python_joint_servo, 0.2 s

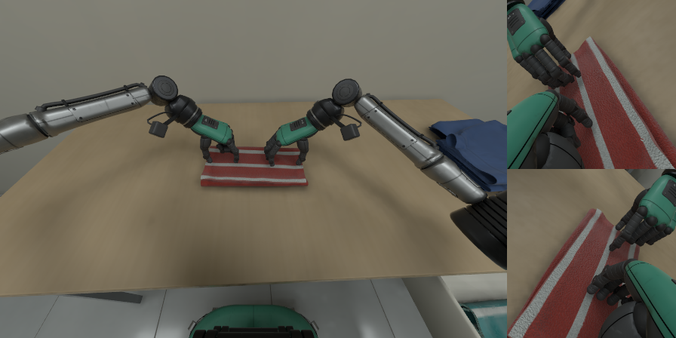R joints 70 39 -50 92 92 -81 -47, 534 -94 837, 0 1 -100, 2 100 1, 63, tips 15 8 124, 21 85 125, 4 86 125, -12 86 122, -27 88 109. L joints 99 45 -90 89 117 -62 -55, 542 92 837, 0 -2 -100, 2 100 -2, 42, tips 15 -8 125, 15 -85 126, 7 -43 74, -10 -40 66, -21 -39 59. Torso joints 160. Base. Head 0 35. Camera 189 0 1196, 66 0 -75, 0 -100 0
right.servo_j([1.215, 0.677, -0.865, 1.613, 1.597, -1.416, -0.813])
right.gripper.move(0.063)
right.move_thumb(0.015, 0.008, 0.124)
right.move_index(0.021, 0.085, 0.125)
right.move_middle(0.004, 0.086, 0.125)
right.move_ring(-0.012, 0.086, 0.122)
right.move_little(-0.027, 0.088, 0.109)
left.servo_j([1.730, 0.787, -1.568, 1.561, 2.043, -1.085, -0.963])
left.gripper.move(0.042)
left.move_thumb(0.015, -0.008, 0.125)
left.move_index(0.015, -0.085, 0.126)
left.move_middle(0.007, -0.043, 0.074)
left.move_ring(-0.010, -0.040, 0.066)
left.move_little(-0.021, -0.039, 0.059)
torso.move(0.160)
base.move(0.000, 0.000, 0.000)
head.move(0.000, 0.612)

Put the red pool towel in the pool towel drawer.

right.servo_j([1.198, 0.678, -0.868, 1.611, 1.589, -1.401, -0.826])
left.servo_j([1.711, 0.784, -1.570, 1.554, 2.036, -1.073, -0.974])
left.move_little(-0.021, -0.039, 0.060)
